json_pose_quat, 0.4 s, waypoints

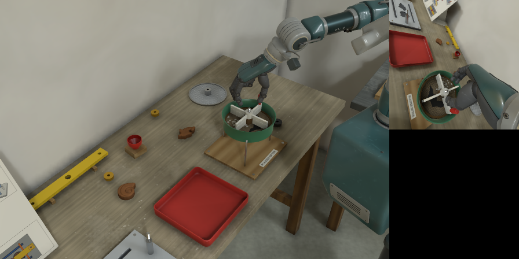R 456 11 200, 0 -1 -100, 55 84 0, 43, tips 15 18 124, 24 76 126, 7 76 125, -10 40 66, -22 39 59. Base. Camera -253 721 935, 62 -44 -65, -60 -80 -2
{"arm": {"position": [0.456, 0.011, 0.200], "rotation": [0.003, 0.287, 0.958, -0.003], "gripper": 0.043, "thumb": [0.015, 0.018, 0.124], "index": [0.024, 0.076, 0.126], "middle": [0.007, 0.076, 0.125], "ring": [-0.010, 0.040, 0.066], "little": [-0.022, 0.039, 0.059]}, "base": [0.000, 0.000, 0.000]}

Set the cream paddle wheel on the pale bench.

{"arm": {"position": [0.457, 0.013, 0.174], "rotation": [0.003, 0.295, 0.955, -0.003], "little": [-0.021, 0.039, 0.059]}}
